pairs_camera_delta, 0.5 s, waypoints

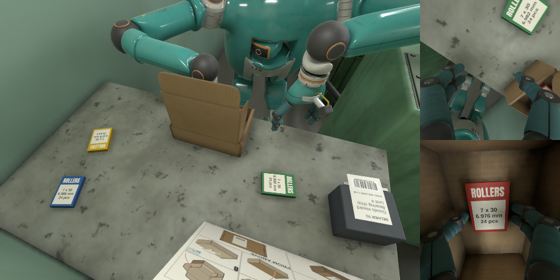R -4 -46 715, 4 58 82, 34 -78 53, 76, tips 0 -47 145, 12 46 147, -12 46 147. L 236 -51 586, 5 59 81, -96 24 -12, 90, tips 0 54 146, 12 -53 147, -12 -53 147. Base. Camera 1378, -5 -58 -81

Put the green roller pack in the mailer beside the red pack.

R: position x=-26 y=-90 z=-41 grip=+7 thumb thumb_x=+0 thumb_y=-3 thumb_z=+0 index index_x=+0 index_y=+4 index_z=+0 middle middle_x=+0 middle_y=+3 middle_z=+0 | L: position x=-8 y=+31 z=-13 rotation rx=-0.8 ry=-10.1 rz=-14.2 grip=+1 thumb thumb_x=+0 thumb_y=+0 thumb_z=+0 index index_x=+0 index_y=+0 index_z=+0 middle middle_x=+0 middle_y=+0 middle_z=+0 | base forward=+0 left=+0 turn_left=+0.0
